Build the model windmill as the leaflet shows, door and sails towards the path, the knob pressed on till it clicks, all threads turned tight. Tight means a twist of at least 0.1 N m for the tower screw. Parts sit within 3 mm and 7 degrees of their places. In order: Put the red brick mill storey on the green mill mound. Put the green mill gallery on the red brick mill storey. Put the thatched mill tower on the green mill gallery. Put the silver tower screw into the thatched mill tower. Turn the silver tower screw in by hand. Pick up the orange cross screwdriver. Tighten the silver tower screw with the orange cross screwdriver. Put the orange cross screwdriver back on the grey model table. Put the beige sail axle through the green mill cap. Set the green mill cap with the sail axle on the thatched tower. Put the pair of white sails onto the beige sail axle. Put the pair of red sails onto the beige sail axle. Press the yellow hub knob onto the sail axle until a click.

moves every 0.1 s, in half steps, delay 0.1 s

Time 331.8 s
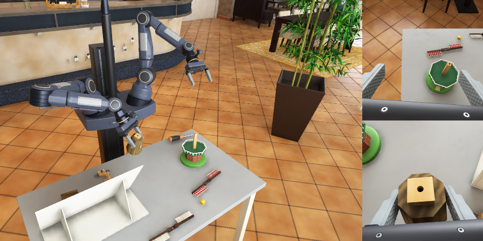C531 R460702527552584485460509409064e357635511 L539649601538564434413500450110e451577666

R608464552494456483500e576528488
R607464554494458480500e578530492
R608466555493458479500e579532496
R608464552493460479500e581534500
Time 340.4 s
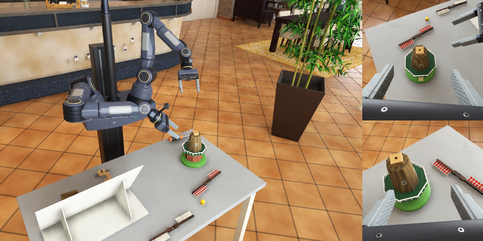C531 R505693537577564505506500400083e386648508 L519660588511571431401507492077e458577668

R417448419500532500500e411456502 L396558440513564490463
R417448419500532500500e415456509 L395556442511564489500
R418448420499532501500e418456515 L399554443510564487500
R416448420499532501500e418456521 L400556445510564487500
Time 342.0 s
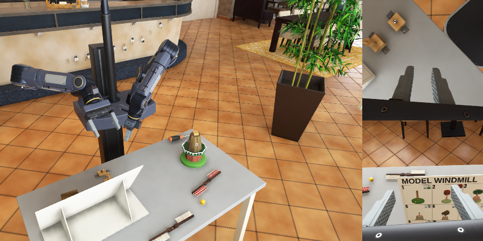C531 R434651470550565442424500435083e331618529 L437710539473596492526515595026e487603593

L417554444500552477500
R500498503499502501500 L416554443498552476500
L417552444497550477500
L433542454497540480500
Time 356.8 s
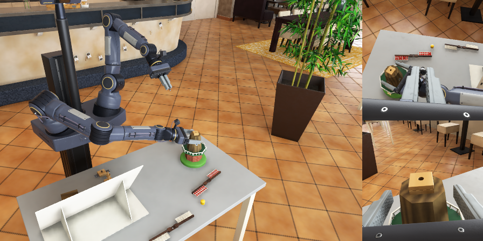C531 R535713558593526526527500404090e417674503 L493640557550565442424500435009e407580641

hold
R499498499
R499498499500500500460
R497498500500500500460
R497498500500500500460
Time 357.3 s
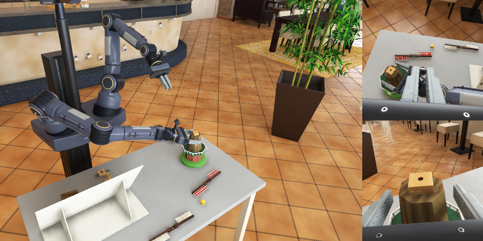C531 R535713557593526526527500404090e417674503 L493640557550565442424500435009e407580641

R497498500500500500460
R497498500500500500460
R497498500500500500490
R497498500500500500490
R497498500500500500490
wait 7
R496498501
hold
hold
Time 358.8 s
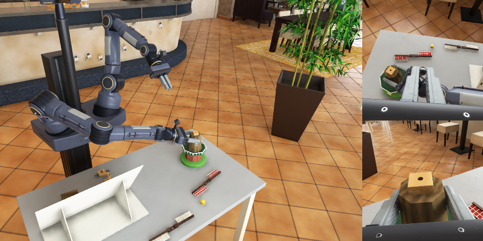C531 R535713558593526526527500404062e417674503 L493640557550565442424500435009e407580641

L501506501508510494500
L506514503518522487500
L511524503528536483500
L517532503537546477500
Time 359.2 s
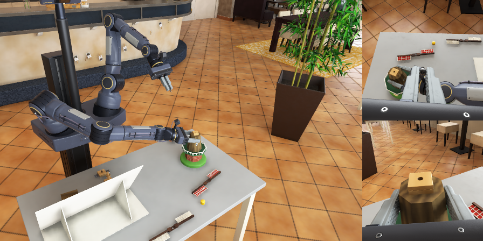C531 R535713558593526526527500404062e417674503 L494642557547567443418511444009e409580641

L518534504539550474500
L520534505539552474500
L520536505538552476500
L520536505537552477500
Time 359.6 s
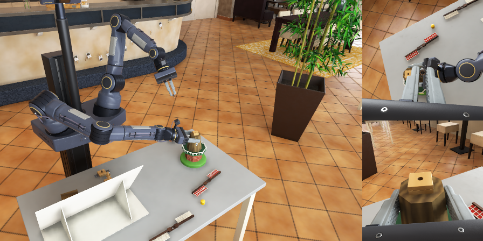C531 R535713558593526526527500404062e417674503 L499650558539575446408537485009e419580639

L518534507535554476500
L518536507535558476500
L520534505535558478500
L520534505534558480500
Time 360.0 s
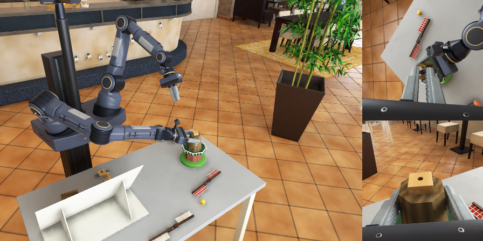C531 R535713558593526526527500404062e417674503 L504658560532582452420550533009e428580635

L520536505531558480500
L521536507531558480500
L521536507531560483500
L520534505530562484500
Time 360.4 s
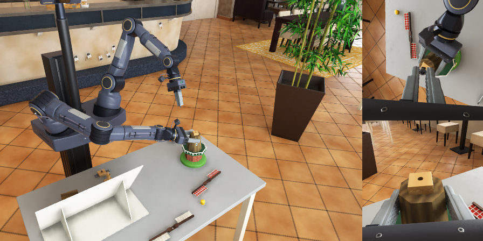C531 R535713558593526526527500404062e417674503 L509666561525588460451547574009e437582630

L521534504527562484500
L523536503527564484500
L523536503527562487500
L521536501528564488500
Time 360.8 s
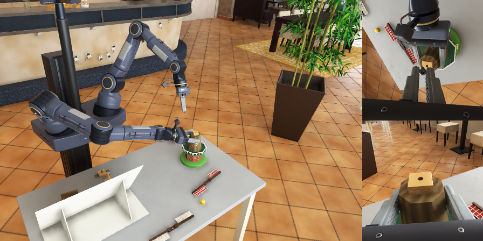C531 R535713558593526526527500404062e417674503 L515674562517593469497532595009e447585625

L521534498524564490500
L523534497524564493500
L523532491523564494500e555540478
L522530486521566496500
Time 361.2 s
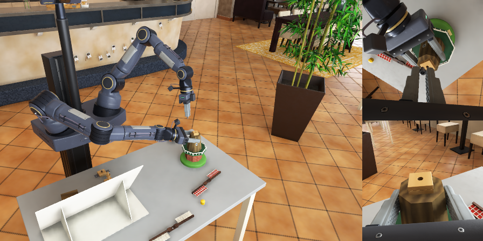C531 R535713558593526526527500404062e417674503 L520682561511597480543514589009e457591620

L522528483521566498500
L521524479520566500500
L519524474518566501500
L518522473518564501500
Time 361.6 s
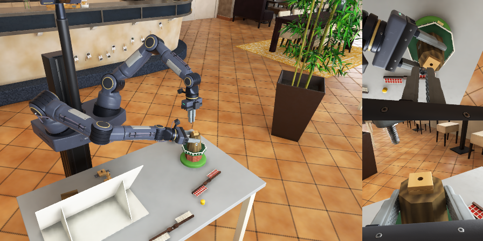C531 R535713558593526526527500404062e417674503 L525688557504600491581502559009e468600614

L515518479514552503500
L510510484510536501500
L503504491506520500500
hold
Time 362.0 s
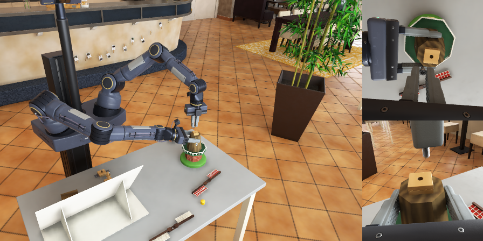C531 R535713558593526526527500404062e417674503 L529692553500600500596500528009e475609606

hold
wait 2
L496498499
L494498497
hold
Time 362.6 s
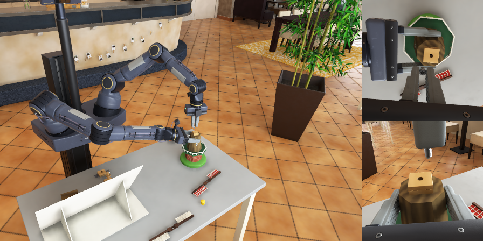C531 R535713558593526526527500404062e417674503 L529692553500600500596499527009e475609606

hold
hold
L509524514499502501500
L519548527
L516542521
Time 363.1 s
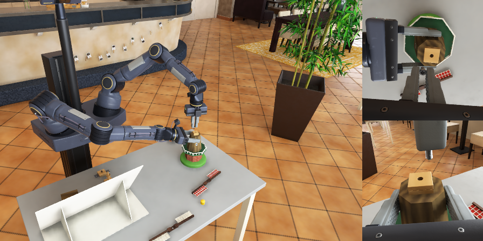C531 R535713558593526526527500404062e417674503 L529694553500600500596500526009e476610606

L504516507500500500500
L497506500
L497506500
hold
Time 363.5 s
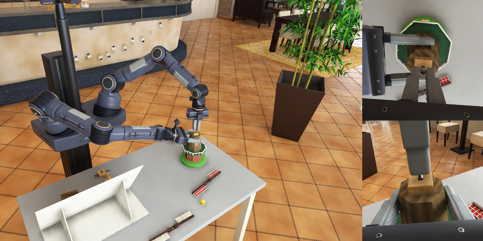C531 R535713558593526526527500404062e417674503 L532700556499600500597501526009e478613607

hold
hold
L496498499501458499500
L496500499501414499500
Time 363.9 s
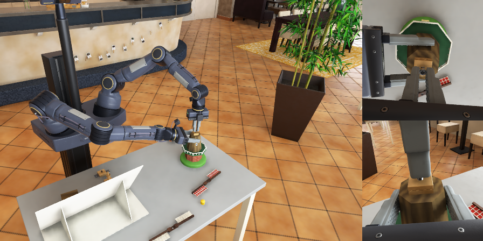C531 R535713558593526526527500404062e417674503 L532701556499600500597501526009e478613607

L497500500501398499500
L499500501500398500500
L497498500500400500500e497498486
L497498500500398500500
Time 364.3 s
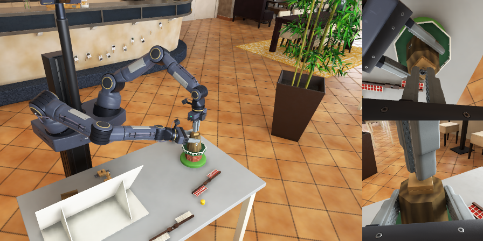C531 R535713558593526526527500404062e417674503 L532702556500600501558499582009e476611603

L496498501500398500500
L497498500500396500500
L497498500500398500500
L497498500500400500500
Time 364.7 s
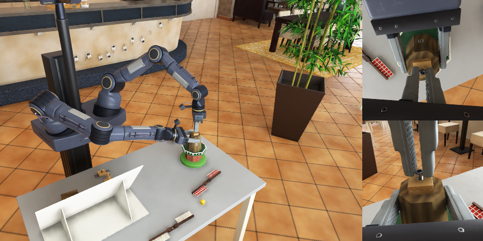C531 R535713558593526526527500404062e417674503 L532701556500600501485499599009e474610599

L497498500499398499500
L497498500499396499500
L494498500500398500500
L494498500500398500500
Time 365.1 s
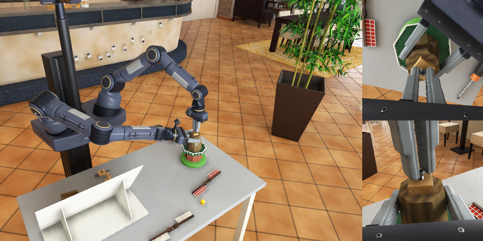C531 R535713558593526526527500404062e417674503 L532702557500600500421500562009e472608595

L497498500500398500500
L496498499500398500500e496502482
L496498499500398500500
L497500500500404500500
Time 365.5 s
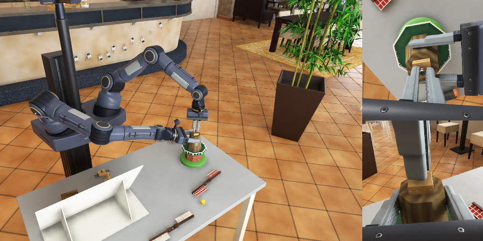C531 R535713558593526526527500404062e417674503 L531702556499600501400500490009e470607590

L496502499500440500500
L497504500
hold
hold
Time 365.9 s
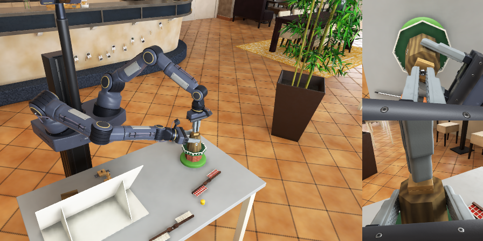C531 R535713558593526526527500404062e417674503 L532702557500600500415500447009e469607588

L496500499500544500500
L496500499500588500500
L497498500500604500500
L497498500500608500500
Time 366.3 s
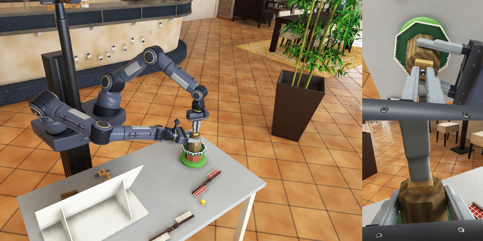C531 R535713558593526526527500404062e417674503 L532702557500600501403500475009e470607589

L496498499499608499500
L496498499499606499500
L496498499500604500500
L496498499500604500500
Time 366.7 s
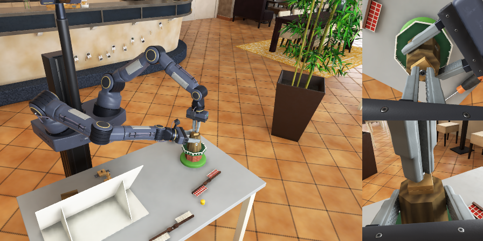C531 R535713558593526526527500404062e417674503 L532702557500600500415500552009e472608594

L496498499500606500500e517514525
L496498499500606500500
L496498499500604500500
L496498499500604500500
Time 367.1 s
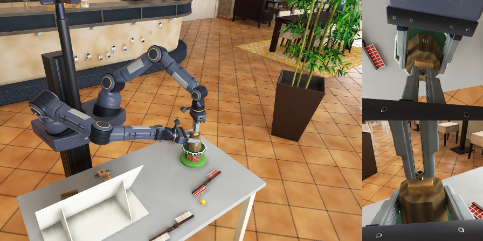C531 R535713558593526526527500404062e417674503 L532702557500600500476500597009e474609599

L496498499500606500500
L496498499501606501500
L496498499501606501500
L496498499500604500500
